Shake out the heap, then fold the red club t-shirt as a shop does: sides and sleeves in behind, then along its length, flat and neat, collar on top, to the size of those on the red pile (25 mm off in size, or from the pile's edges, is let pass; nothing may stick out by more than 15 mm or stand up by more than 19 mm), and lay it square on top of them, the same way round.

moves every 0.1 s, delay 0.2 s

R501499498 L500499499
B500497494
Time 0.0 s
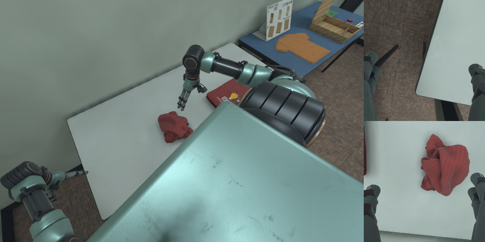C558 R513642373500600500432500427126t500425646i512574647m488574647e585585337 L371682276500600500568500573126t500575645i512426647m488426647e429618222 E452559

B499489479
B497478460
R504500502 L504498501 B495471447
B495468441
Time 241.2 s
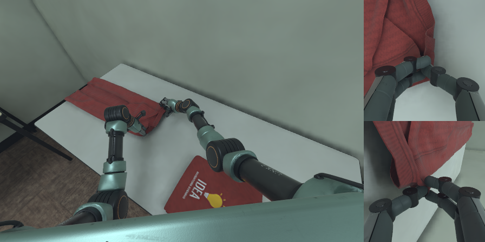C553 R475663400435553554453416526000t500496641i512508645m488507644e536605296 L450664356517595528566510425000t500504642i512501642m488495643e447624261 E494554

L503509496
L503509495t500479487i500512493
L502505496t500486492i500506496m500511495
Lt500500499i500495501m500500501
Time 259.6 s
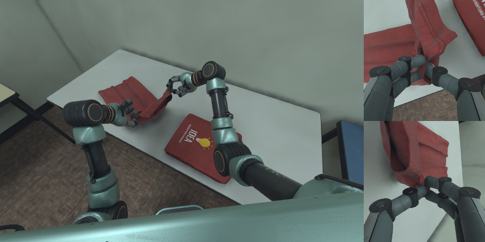C553 R490619386428562531453424544000t500496641i512508645m488507644e542610293 L451619346524579557555537426000t500506642i512493644m488493645e447626254 E494554

hold
hold
hold
hold
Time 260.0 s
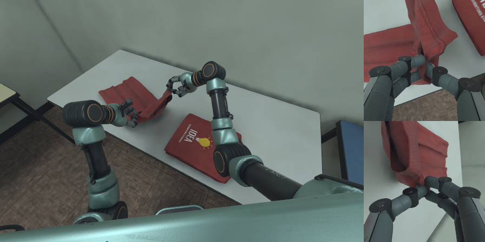C553 R490618386428562531453423544000t500496641i512508645m488507644e542610294 L451619346524578557555538426000t500506642i512493644m488493645e447627255 E494554

hold
hold
hold
hold
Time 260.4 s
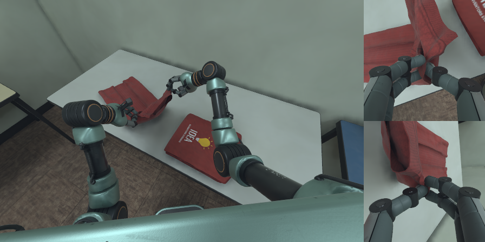C553 R490618386428562531453423544000t500496641i512508645m488507644e542610294 L451619346524578557555538426000t500506642i512493644m488493645e447626254 E494554

B504503500
B512509500
B522517500
B530524500
B538530500
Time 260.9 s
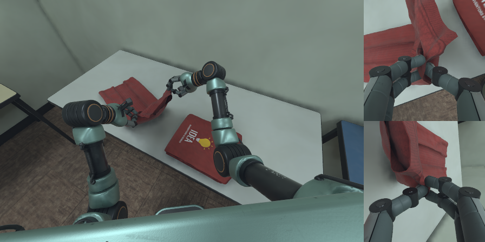C553 R489618386428562531453423544000t500496641i512508645m488507644e540610295 L451618346524578558555538426000t500506642i512493644m488493645e445627256 E494554

B543534500
B549538500
B552541499
B555543499
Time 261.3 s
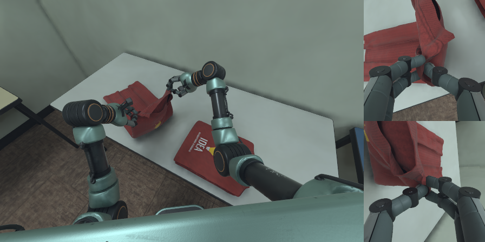C553 R489618386428562531453423544000t500496641i512508645m488507644e542610294 L451619347524578557555538426000t500506642i512493644m488493645e446626255 E494554

B555544500
B553542500
B553541500
B548537500
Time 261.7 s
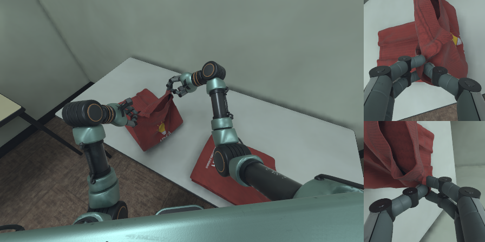C553 R490618386428562531453424544000t500496641i512508645m488507644e542610294 L451619346524578557555537426000t500506642i512493644m488493645e447626254 E494554

B542533500
B536529500
B529523500
B520516500
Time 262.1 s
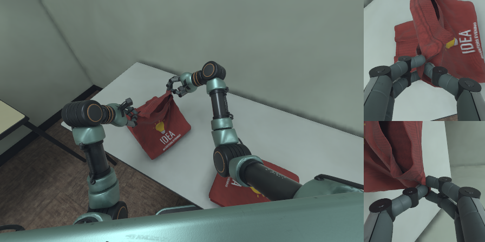C553 R490618385428562531453424544000t500496641i512508645m488507644e542610293 L452619346524578557555537426000t500506642i512493644m488493645e447626254 E494554

B511509500
hold
hold
hold
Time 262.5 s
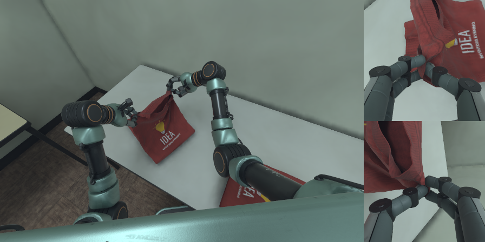C553 R490618385428562531453424544000t500496641i512508645m488507644e543610292 L452619345524578557555537425000t500506642i512493644m488493645e448626253 E494554

hold
hold
hold
hold
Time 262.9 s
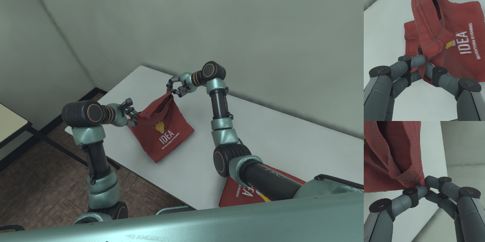C553 R489618386428562531453423544000t500496641i512508645m488507644e541610294 L451618346524578557555538426000t500506642i512493644m488493645e446627255 E494554

hold
hold
hold
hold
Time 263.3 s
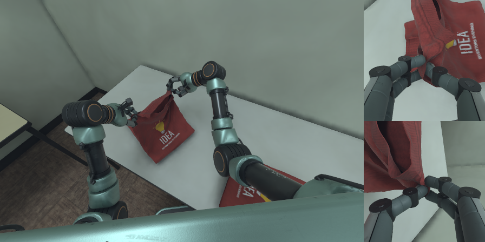C553 R490618386428562531453423544000t500496641i512508645m488507644e542610294 L451619346524578557555538426000t500506642i512493644m488493645e447626254 E494554

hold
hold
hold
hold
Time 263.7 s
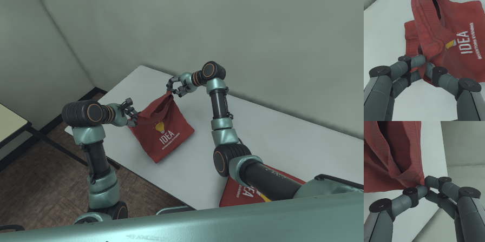C553 R490618386428562531453423544000t500496641i512508645m488507644e542610294 L451619346524578557555538426000t500506642i512493644m488493645e447626254 E494554

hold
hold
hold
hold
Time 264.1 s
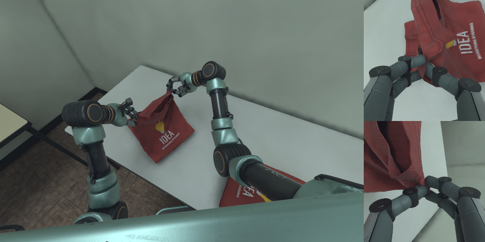C553 R490618386428562531453423544000t500496641i512508645m488507644e542610294 L451619346524578557555538426000t500506642i512493644m488493645e447626254 E494554

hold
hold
R506498494499500500500 L504498496498500497500
R511498490498501500500 L507497492496500494500
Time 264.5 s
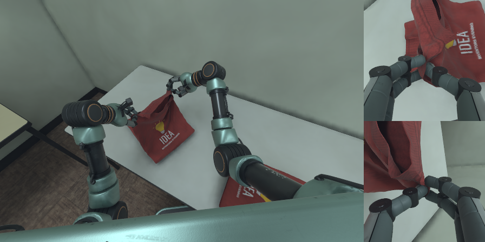C553 R490618386428562531453423544000t500496641i512508645m488507644e542610294 L451619346524578557555538426000t500506642i512493644m488493645e447626254 E494554

R513498487497501499500 L509496491495500493500
R513497487497500499500 L509497491495501493500
R513497487497500500500 L510497491495501492500
R513498488497501500500 L509497491495500492500
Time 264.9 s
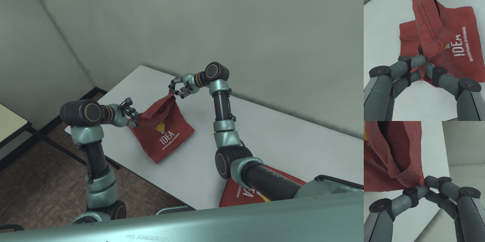C553 R493618383428563530453425547000t500496641i512508645m488507644e544612292 L454618344529579554557531424000t500506642i512493644m488493645e445626255 E494554

R512498488497501500500 L509496492495500493500
R512499489497501499500 L508497493494500493500
R506502495498501498500 L503502498493500492500
R498506502498501498500 L497507504493498492500
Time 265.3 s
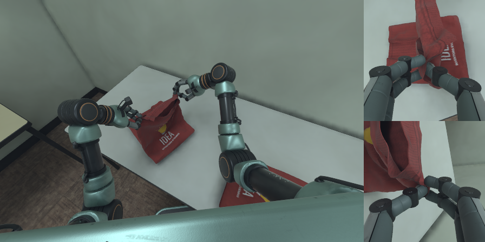C553 R498617378429564528454427550000t500496641i512508645m488507644e547614290 L458617340538579548560519422000t500506642i512493644m488493645e443626256 E494554

R493509506498501497500 L492510508492497492500
R492509507498501497500 L491509509492497492500
R494508507499501497500 L492509508492498492500
R494508506499501497500 L494509507492498492500
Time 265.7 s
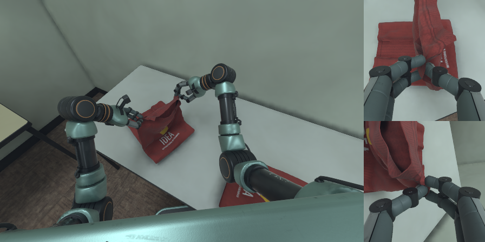C553 R499620378431568527452430553000t500496641i512508645m488507644e546614290 L457620342545580540563503422000t500506642i512493644m488493645e434625258 E494554

R494508506498502497500 L494509508492497492500
R494509507498502497500 L493509508492497492500
R494509507499502497500 L492509508493497493500
R494509507499501497500 L493509508492497493500
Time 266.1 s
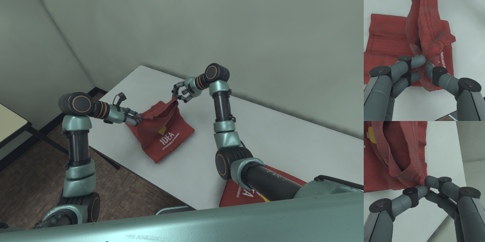C553 R496624381435571526450434556000t500496641i512508645m488507644e543612292 L455624345553578532565487425000t500506642i512493644m488493645e425623260 E494554

R495508506498501497500 L493509508492498493500
R495508506498501498500 L493509508492498492500
R494509507498502497500 L493510508493497492500
R493509508498501497500 L493510507493497493500
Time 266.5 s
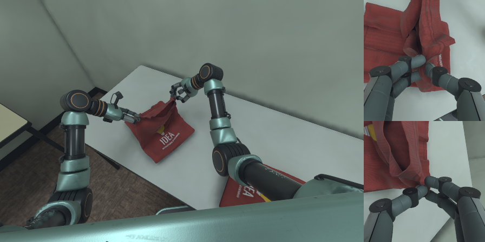C553 R493628384438575525448437559000t500496641i512508645m488507644e541609294 L452628349560576525565471430000t500506642i512493644m488493645e420620263 E494554

R493509507498501497500 L493510507494497493500
R494509507498501497500 L493510507494497493500
R494509507498501496500 L493510507494497493500
R493509508498501496500 L493509508493497493500
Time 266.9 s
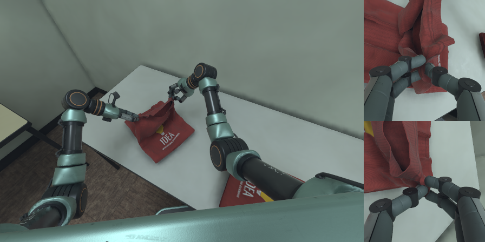C553 R491632388442578524447442561000t500496641i512508645m488507644e539606297 L449633352568571520564457436000t500506642i512494644m488493645e416618266 E494554

R493509507498501497500 L493510508493497493500
R493509507498501497500 L493510508493497493500
R493509507498501497500 L493510507494497493500
R493509507498500496500 L493509507494497493500
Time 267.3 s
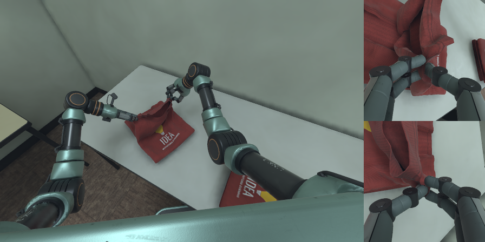C553 R488637391446581522445446564000t500496641i512508645m488507644e537601301 L446637356574565516561444444000t500506642i512494644m488493645e415616269 E494554

R494509507498500496500 L493510507494497493500
R494508507498501497500 L494509507494497493500
R497505504 L497505504496498496500
hold
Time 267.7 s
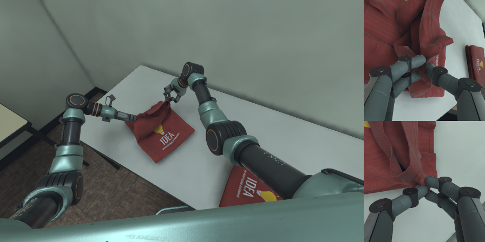C553 R485641394450584520443451566000t500496641i512508645m488507644e535594306 L443641359579559514558435451000t500506642i512494644m488493645e413613273 E494554

L501499498
L501499498500500500500
hold
hold
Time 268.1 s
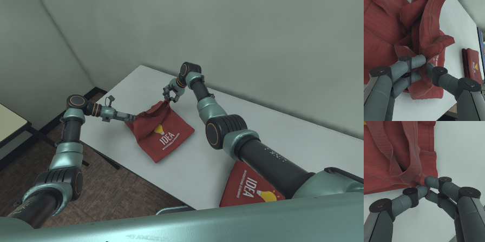C553 R484643396452586519442453567000t500496641i512508645m488507644e535591308 L442643360582556513555430455000t500506642i512494644m488493645e413611275 E494554

hold
hold
hold
hold
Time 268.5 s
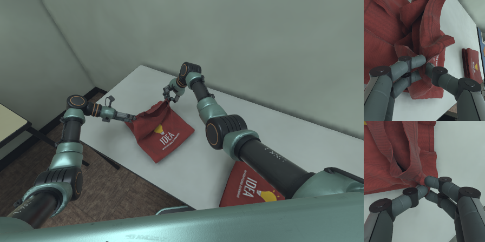C553 R484643396452586519443453567000t500496641i512508645m488507644e535591308 L442643360582556513555429455000t500506642i512494644m488493645e413611275 E494554

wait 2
R501499498 L502499498
R502498497 B501501500
R503498496 L503498497 B503501500
R504498495 L503499496 B504502501
R504500495 L504500495500501500500 B504502501
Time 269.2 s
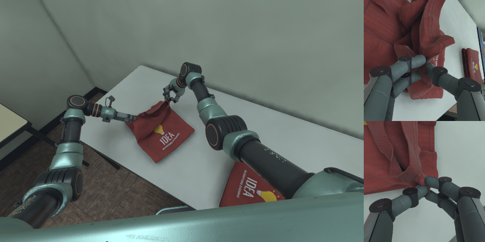C553 R484643396452586519443453567000t500496641i512508645m488507644e535591308 L442643360582556513555429455000t500506642i512494644m488493645e413612275 E494554

R505500495 L505499495 B504503501
R505498494 L505498494 B505503501
R507498492 L506498493 B507504501
R507499491 L507499493 B508504501
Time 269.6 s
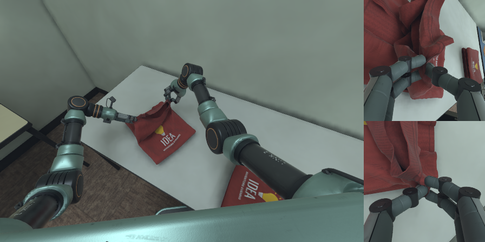C553 R485643394452586519443453567000t500496641i512508645m488507644e535594306 L443643358582556512555429455000t500506642i512494644m488493645e414613273 E494554

R508499492 L507499493 B508505501
R508500492 L507499492 B508505501
R509499490 L508499490 B509505501
R509499489500501500500 L509499490 B510505502
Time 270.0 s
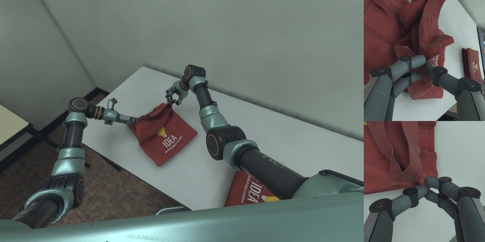C553 R488643391452586519443453567000t500496641i512508645m488507644e536598302 L446643356582556512555429455000t500506642i512494644m488493645e415615270 E494554

R510499489 L510499490500501500500 B511506502
R511499489 L510499490 B511507502
R510499489 L509499489 B511507502
R510499487 L510499488 B512507502
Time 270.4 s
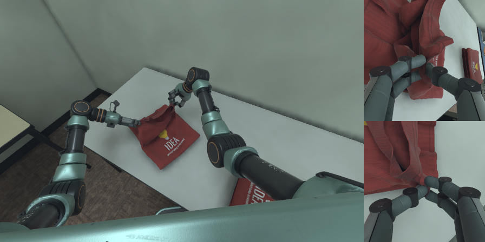C553 R491643388452586519443453567000t500496641i512508645m488507644e536603299 L449643353582556512555430455000t500506642i512494644m488493645e415617267 E494554

R511498486 L511498487 B513507502
R513499487 L512499487500501500500 B514507502
R513500487499501500500 L512499487 B514508502
R512500486 L512499487 B514508502
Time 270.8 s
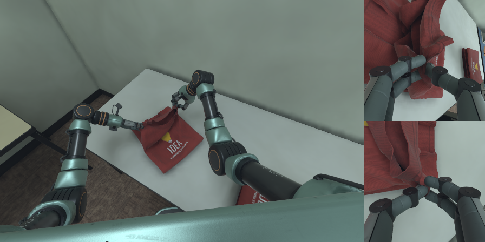C553 R496643382452586520443453567000t500496641i512508645m488507644e538608294 L453643348582556512554430454000t500506642i512494644m488493645e417620262 E494554

R512499485 L512499486 B514508503
R513498485 L512499485500501499500 B515508503
R513499485 L512499486 B515509502
R513500485 L513499486 B516509502
